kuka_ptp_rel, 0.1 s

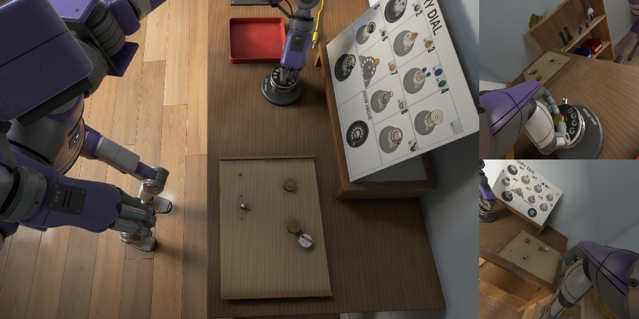R joints -22 114 116 134 114 -101 60, 310 -182 1202, 0 0 -100, 97 25 0, 96, tips 15 -12 123, 21 106 124, 4 106 125, -13 107 122. L joints 132 70 -111 77 134 -76 -86, 489 372 928, 0 0 -100, -11 99 0, 8, tips 20 -31 107, 18 -61 108, 6 -45 62, -11 -43 56. Torso joints 382. Base. Camera 531 -255 1732, -10 39 -92, 95 30 2

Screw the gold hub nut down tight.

L: PTP_REL {A1 0.03, A2 0.05, A3 0.01, A4 0.08, A5 -0.03, A6 0.01, A7 0.03}
L: GRIP(9.5)
L: SET_thumb({thumb_x -0.1, thumb_y 1.0, thumb_z 0.1})
